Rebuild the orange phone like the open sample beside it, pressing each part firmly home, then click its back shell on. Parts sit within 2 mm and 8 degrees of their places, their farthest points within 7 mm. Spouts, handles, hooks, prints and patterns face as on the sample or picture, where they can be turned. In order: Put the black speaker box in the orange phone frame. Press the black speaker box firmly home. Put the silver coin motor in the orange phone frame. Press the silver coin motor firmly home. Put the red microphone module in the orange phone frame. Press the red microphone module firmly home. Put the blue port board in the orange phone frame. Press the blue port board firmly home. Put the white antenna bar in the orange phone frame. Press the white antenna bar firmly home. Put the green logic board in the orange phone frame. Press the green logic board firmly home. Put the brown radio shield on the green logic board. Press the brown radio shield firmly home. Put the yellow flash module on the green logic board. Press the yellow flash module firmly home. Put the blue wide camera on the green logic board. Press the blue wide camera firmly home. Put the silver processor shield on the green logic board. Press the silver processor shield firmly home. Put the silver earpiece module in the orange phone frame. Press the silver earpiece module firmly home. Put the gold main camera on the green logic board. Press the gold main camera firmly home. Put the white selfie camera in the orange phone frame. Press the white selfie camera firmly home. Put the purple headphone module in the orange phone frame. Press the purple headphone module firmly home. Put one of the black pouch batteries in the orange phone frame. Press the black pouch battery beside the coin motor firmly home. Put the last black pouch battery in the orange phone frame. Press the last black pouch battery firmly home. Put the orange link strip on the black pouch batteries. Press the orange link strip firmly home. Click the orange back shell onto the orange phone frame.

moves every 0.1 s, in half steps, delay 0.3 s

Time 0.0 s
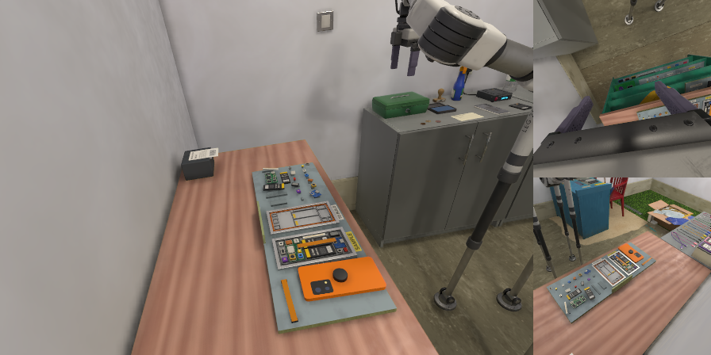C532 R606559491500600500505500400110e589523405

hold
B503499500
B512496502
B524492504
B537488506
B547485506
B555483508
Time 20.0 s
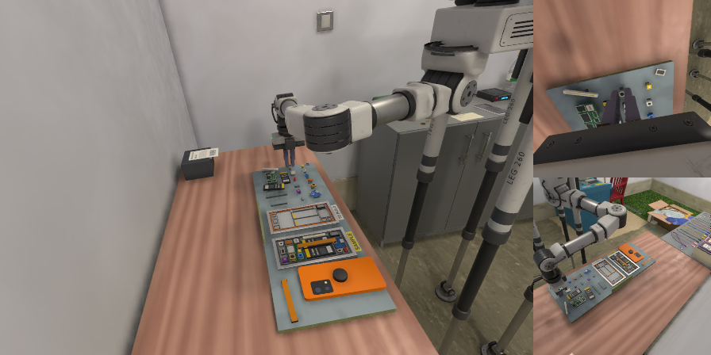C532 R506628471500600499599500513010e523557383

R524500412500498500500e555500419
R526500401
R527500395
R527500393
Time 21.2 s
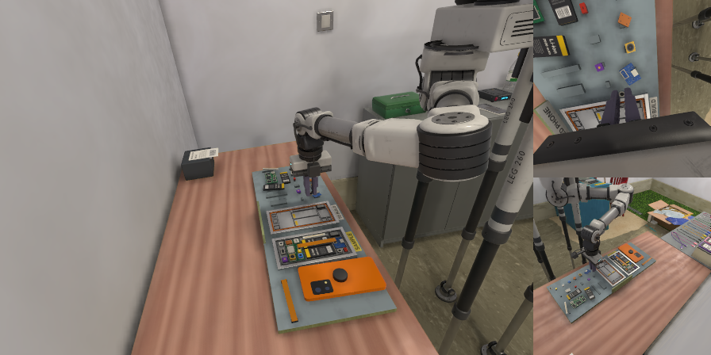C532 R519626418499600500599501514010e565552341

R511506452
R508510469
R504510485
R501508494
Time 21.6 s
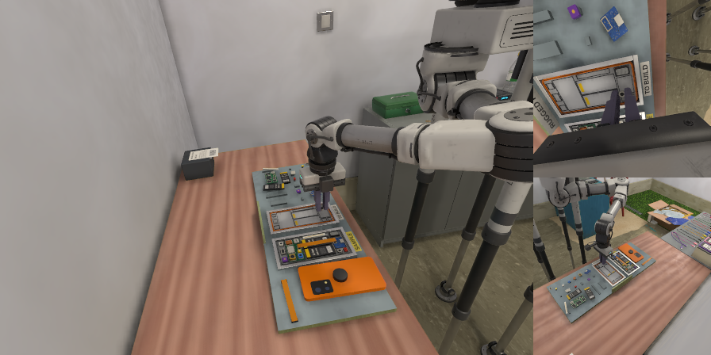C532 R524626401499600500599501515010e584550335

hold
hold
hold
hold
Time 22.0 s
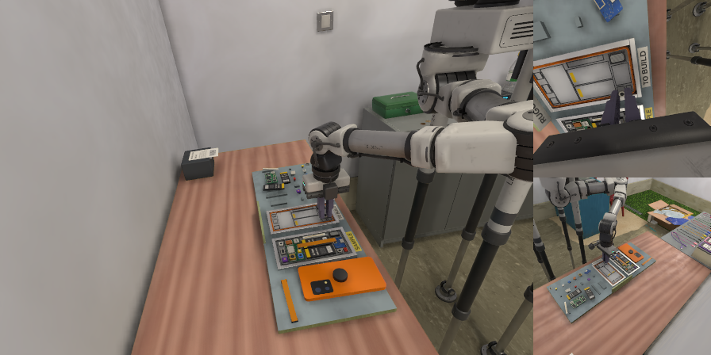C532 R525628397499600500599501515010e588550334

hold
R498504500500502500500
R496510501500506500500
R496512503
R498510502
R500508500
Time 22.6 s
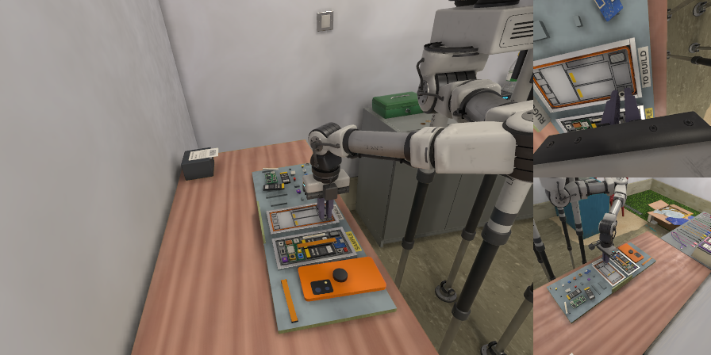C532 R525628397499600500599501515010e588551334

R500508498500500500505
hold
hold
hold
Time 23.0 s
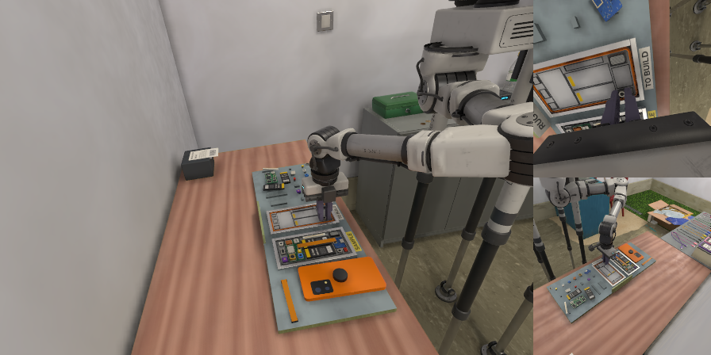C532 R524630397499600500599501512010e587552334

hold
hold
R500492500
R500486500
R500486500
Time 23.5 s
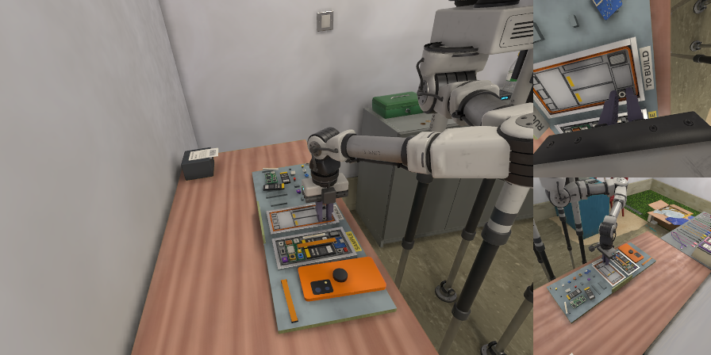C532 R524631397500600500599500512015e587552334

hold
hold
hold
R500500502500500500485
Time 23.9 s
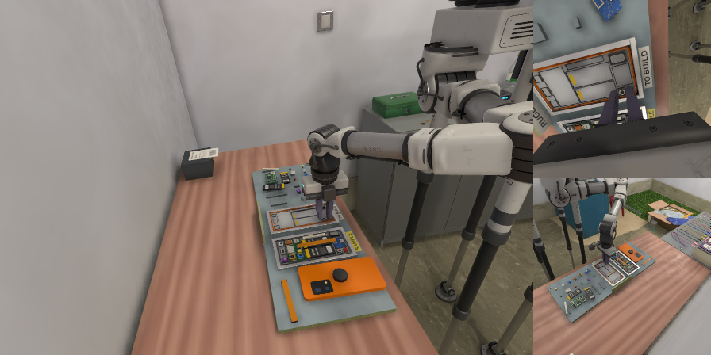C532 R524629397500600500599500512015e587551334

hold
hold
hold
hold
hold
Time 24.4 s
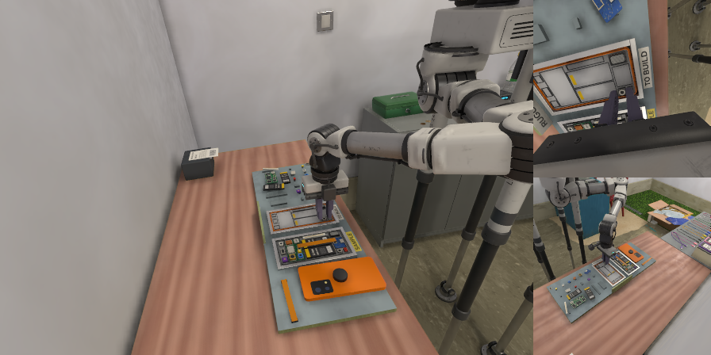C532 R524629397500600500599500512010e587551334

R500504500
R500512500
R500520500
R500522500
R500526498
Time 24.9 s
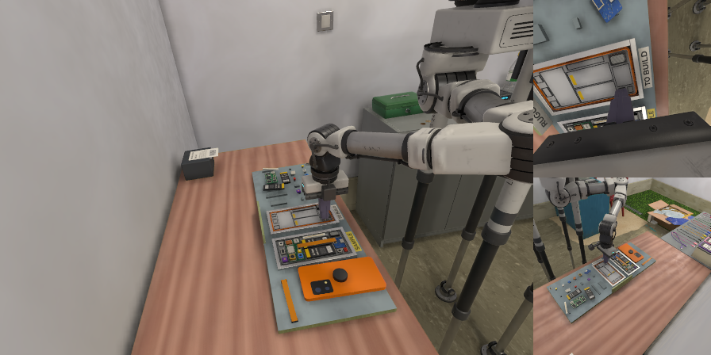C532 R524629397500600500599500512000e587551334

R500534498500500498500
R500538498
hold
hold
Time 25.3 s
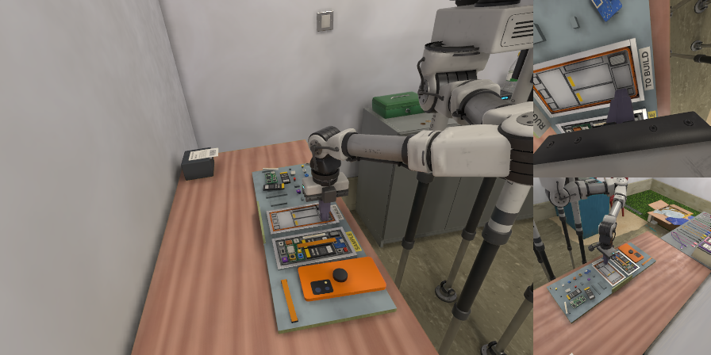C532 R524630397499600500599501512000e587552334

hold
R500516498
R500498498500500498522e502500500
R500492500e502500500
R498486502500496500500
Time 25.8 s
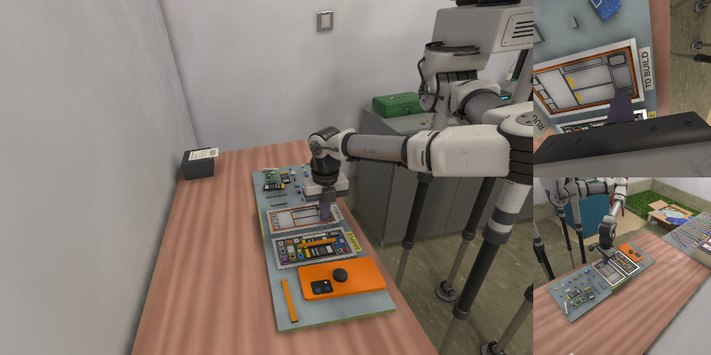C532 R524631397499600500599501512000e587552334

R498482512500490500500
R492478525500480500500
R485482549500462500500
R478488570500444500500
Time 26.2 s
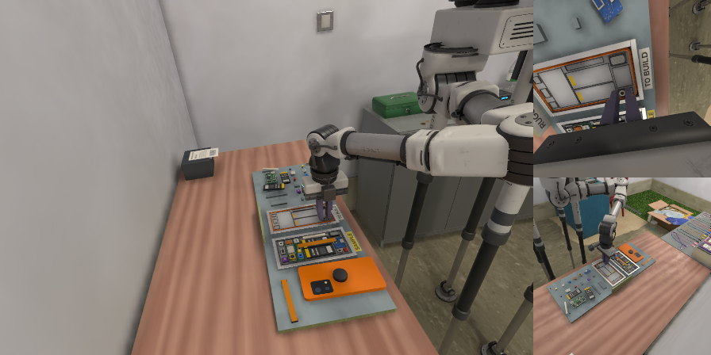C532 R524629397500600500599500514019e587552334

R474494589500430500500
R470498597500422500500
R468500602500418500500
R468502602500416502500e399524553
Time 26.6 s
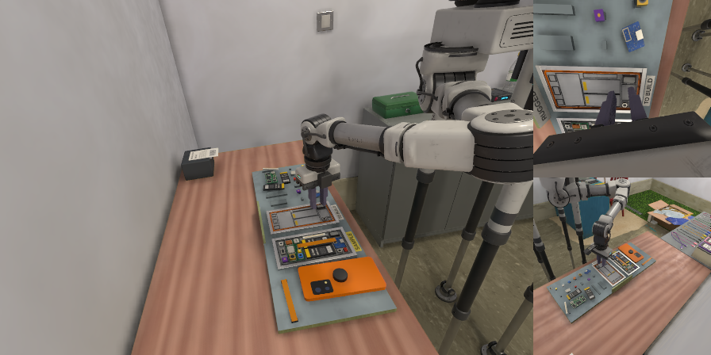C532 R521625408500600500590500543022e577551337

R471500603500416502500
R470500601500418502500
R471502595502422500500
R474502585502430500500
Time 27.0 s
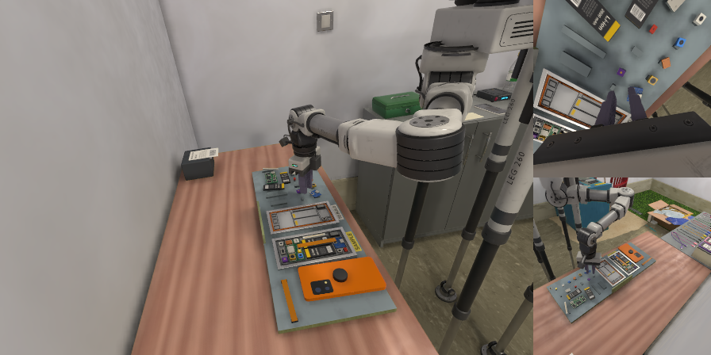C532 R515625429500600499553501585022e556554346

R481502563500446500500
R488504544500464502500
R493504523500482502500
R497504508500492500500
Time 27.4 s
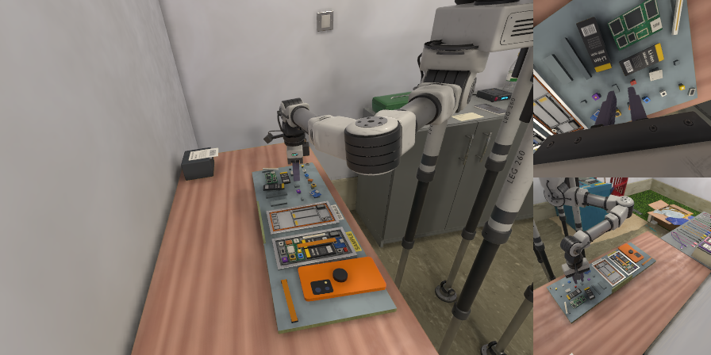C532 R509625448500600500504500600022e539558360

R498502500500498500500
R500502500
hold
hold
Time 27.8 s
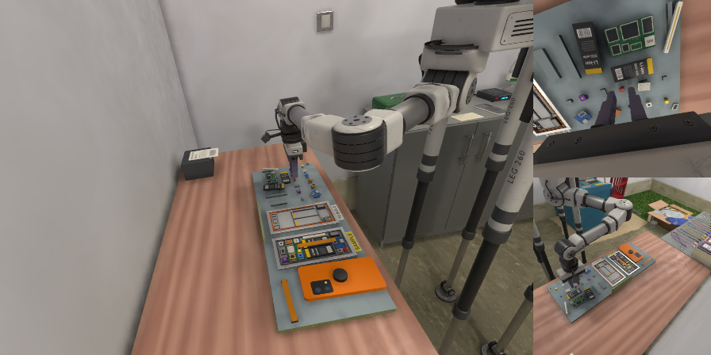C532 R508626452500600499491501600022e534559366

hold
R500506500500496500500
R502514498500492500500
R502516498500492500500
R500514500
R500512500
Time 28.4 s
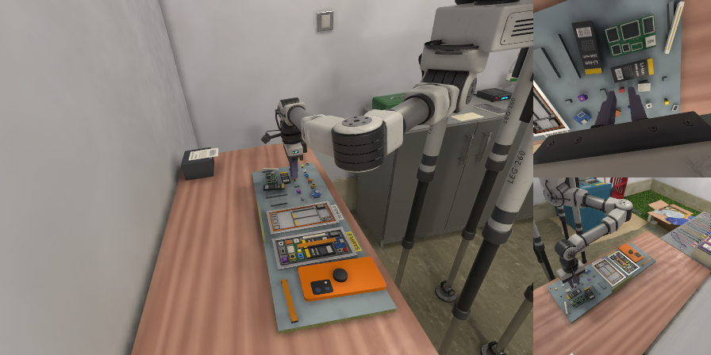C532 R508627452500600500489500599022e534559366

R500510500
hold
hold
R500500500500500500486
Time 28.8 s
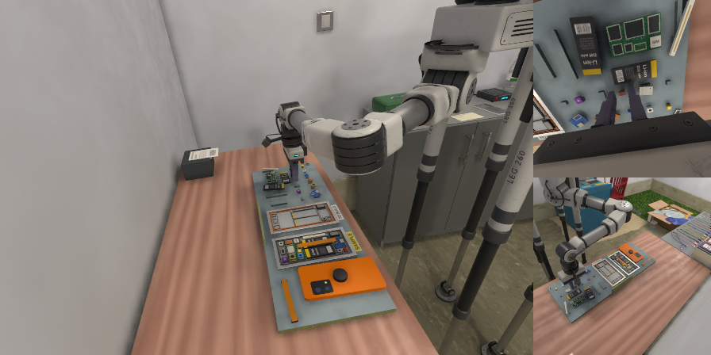C532 R508630452500600500487500599022e534561366

hold
hold
hold
hold
hold
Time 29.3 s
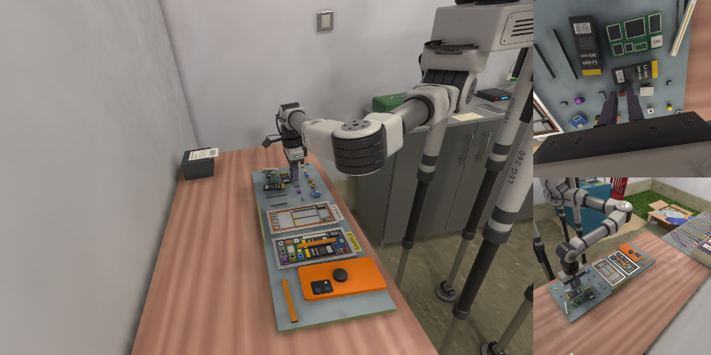C532 R508630452500600500487500599010e534561366

R500500500500500500497
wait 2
R500496500
R500492500
R502484498
R503480492
R509482477
R514490460
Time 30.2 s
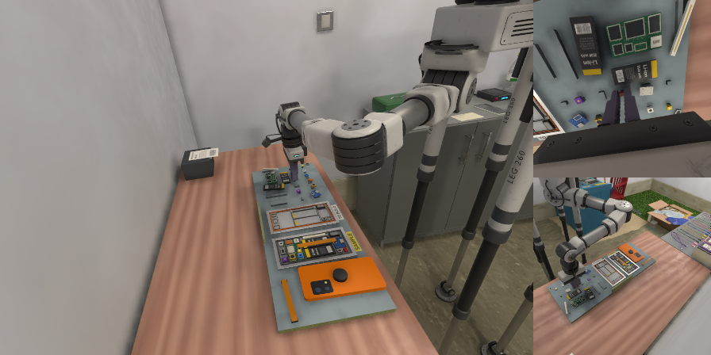C532 R508630452500600500487500599009e534560366

R523494438
R529498421
R533500410500498500500
R535500406
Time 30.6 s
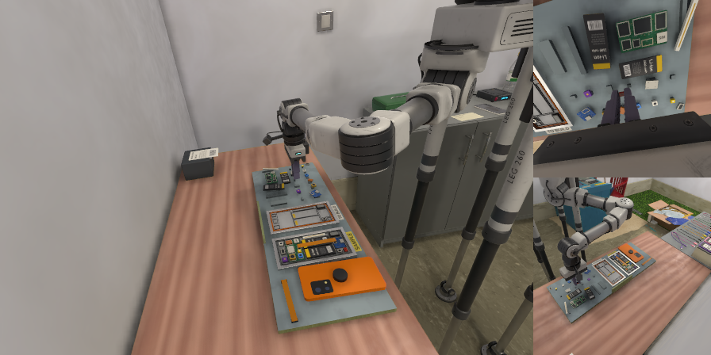C532 R510626447500600500487500599009e538558361

R535500406e599498433
R535500406
R535500406
R535500406
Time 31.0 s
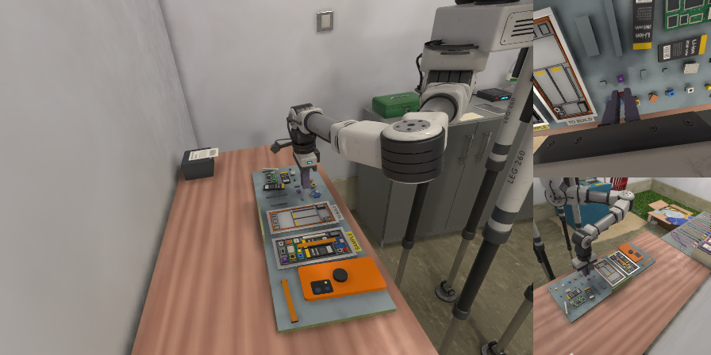C532 R516626430500600500486500599009e554556348

R534502414500498500500
R530502425
R520506445
R513510462
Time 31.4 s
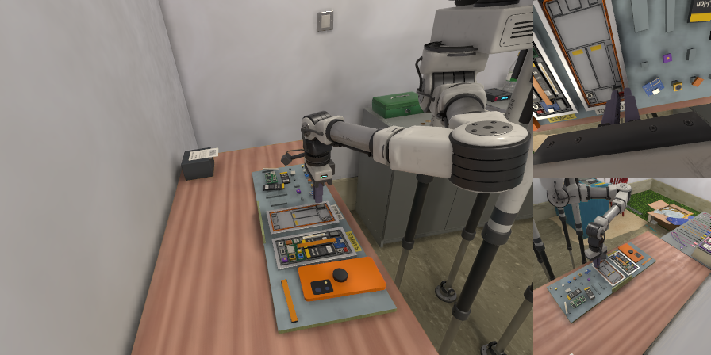C532 R523626411500600500486500599009e575555337

R507510479
R503506492
hold
hold
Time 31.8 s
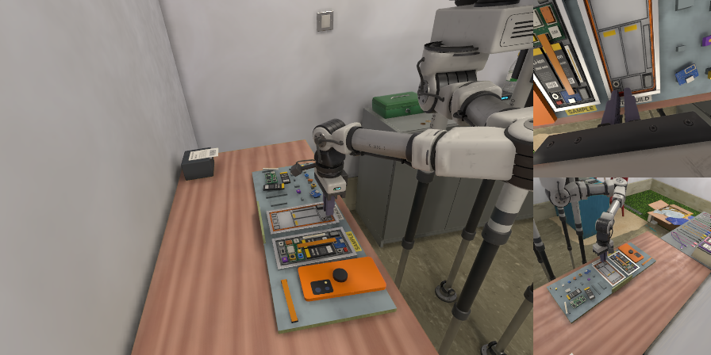C532 R527627399499600500485500599009e590554334

hold
hold
hold
R500506500500502500500
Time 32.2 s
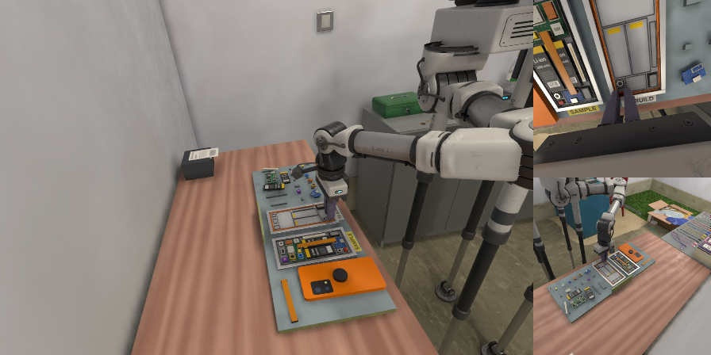C532 R528628398500600500485500599009e591554333

R500512498500506500500
R498514498
R498510500
R500508502
R500508500500500500505
hold
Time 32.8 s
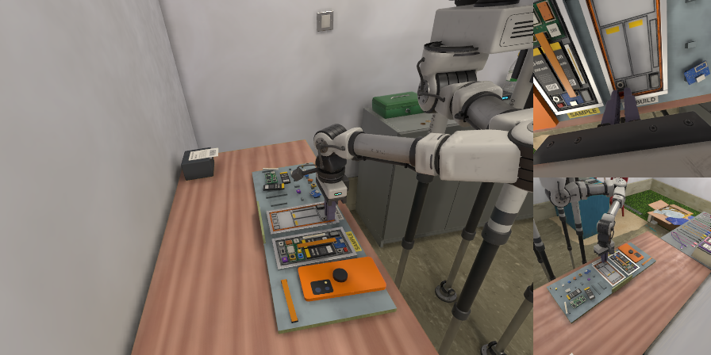C532 R528630397500600500488500599009e591555333

hold
hold
hold
hold
